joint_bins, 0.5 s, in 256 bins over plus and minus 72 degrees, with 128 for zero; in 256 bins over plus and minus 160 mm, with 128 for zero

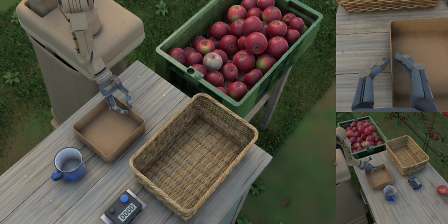R joints 39 41 140 -23 -54 103, 374 -122 203, 71 0 -71, 0 -100 0, 11, tips 0 -12 122, 10 12 123, -10 14 123. Torso joints 483. Camera 993 -623 1436, -35 40 -85, 75 66 1

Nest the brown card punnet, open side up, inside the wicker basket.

128 128 128 128 128 128 0 128 131 128 128 124 128 128 122 128 128
